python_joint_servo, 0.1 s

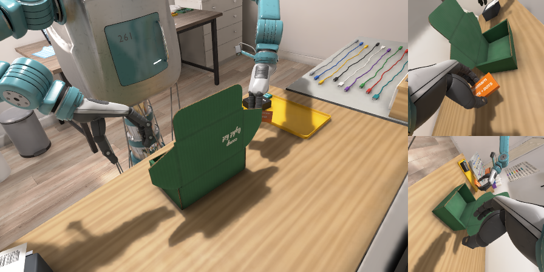R joints 62 77 -67 116 100 -41 -56, 451 -274 180, 36 2 -93, 22 97 10, 60, tips 15 9 125, 21 84 125, 4 84 125. L joints 90 36 -104 90 91 -36 -10, 523 96 114, 0 0 -100, -48 88 0, 40, tips 15 -20 124, 21 -74 125, 4 -75 125. Torso joints 350. Base. Camera 901 -465 537, -59 54 -60, 72 69 -8
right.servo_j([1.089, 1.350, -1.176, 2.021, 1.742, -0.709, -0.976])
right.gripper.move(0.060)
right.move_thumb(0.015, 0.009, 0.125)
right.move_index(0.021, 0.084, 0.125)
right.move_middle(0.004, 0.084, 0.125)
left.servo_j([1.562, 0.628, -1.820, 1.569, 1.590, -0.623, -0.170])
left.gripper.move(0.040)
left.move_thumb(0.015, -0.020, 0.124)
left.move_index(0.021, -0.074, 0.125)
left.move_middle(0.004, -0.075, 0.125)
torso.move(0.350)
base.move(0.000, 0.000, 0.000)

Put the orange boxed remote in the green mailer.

right.servo_j([1.090, 1.351, -1.175, 2.021, 1.744, -0.709, -0.977])
right.move_thumb(0.016, 0.010, 0.125)
left.servo_j([1.525, 0.558, -1.749, 1.462, 1.815, -0.727, -0.565])
left.gripper.move(0.025)
left.move_thumb(0.016, -0.034, 0.122)
left.move_index(0.021, -0.065, 0.124)
left.move_middle(0.004, -0.069, 0.124)
